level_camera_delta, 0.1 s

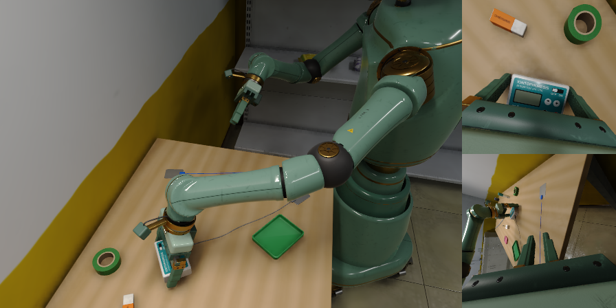R 8 613 869, -43 52 -74, -26 71 65, 17. L -158 703 427, -31 94 -14, -38 1 93, 110. Camera 720, 0 66 75, 100 1 0

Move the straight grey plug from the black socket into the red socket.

R500500500 L500500500500500500476
